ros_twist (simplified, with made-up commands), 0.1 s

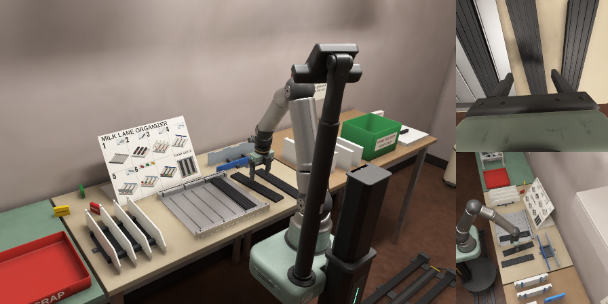R 447 -133 72, 0 0 -100, 0 -100 0, 80. Base. Camera -598 903 917, 70 -56 -45, -61 -79 5

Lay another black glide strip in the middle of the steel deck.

twist: {linear: {x: -0.025, y: -0.215, z: -0.007}, angular: {x: 0.03, y: 0.00, z: 0.10}}
gripper: {position: 0.080}
cmd_vel: {linear: {x: 0.000, y: 0.000}, angular: {z: 0.00}}
